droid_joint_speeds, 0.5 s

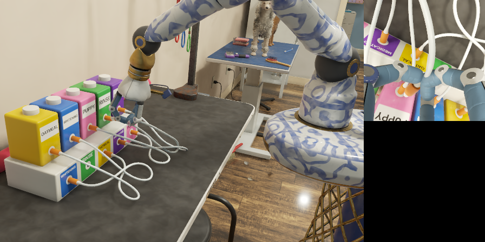R joints -26 49 -39 91 37 40 -92, 626 -18 160, 21 -8 -97, 41 91 1, 0, tips 0 -11 131, 1 3 131, -4 7 131. Torso joints 584. Base. Camera 529 910 582, -6 -91 -40, -100 4 7

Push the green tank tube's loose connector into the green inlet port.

[-0.02, 0.29, 0.12, -0.17, 0.12, -0.14, 0.00, 0.93, 0.000, 0.003, -0.001, -0.003, -0.002, -0.002, 0.001, -0.002, -0.002, 0.000, 0.000, 0.000, 0.000]
